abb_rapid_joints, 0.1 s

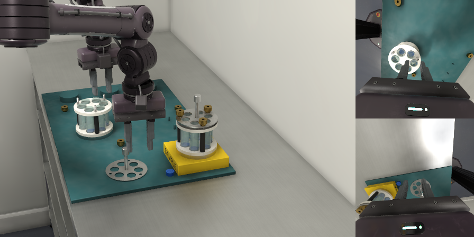R joints 120 61 -130 107 -74 10 48, 450 -335 132, 0 0 -100, -99 11 0, 35. L joints 109 12 -113 101 -68 15 96, 435 5 132, 0 0 -100, 99 14 0, 29. Torso joints 822. Base. Camera 173 -1420 748, 29 85 -44, 95 -32 0
T_ROB_R: MoveAbsJ [120.4,61.4,-129.9,107.0,-74.0,9.7,48.0], vmax, fine, tool0;
T_ROB_R: g_MoveTo 35.3;
T_ROB_L: MoveAbsJ [109.2,12.0,-113.2,100.7,-67.9,14.7,95.8], vmax, fine, tool0;
T_ROB_L: g_MoveTo 29.0;
Set_torso [822.3];
Set_base [0.0,0.0,0.0];

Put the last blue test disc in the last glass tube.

T_ROB_R: MoveAbsJ [119.7,61.7,-128.7,106.9,-74.6,9.6,70.8], vmax, fine, tool0;
T_ROB_L: MoveAbsJ [112.5,19.5,-116.0,106.1,-66.8,15.3,89.1], vmax, fine, tool0;
T_ROB_L: g_MoveTo 35.0;
Set_torso [821.4];
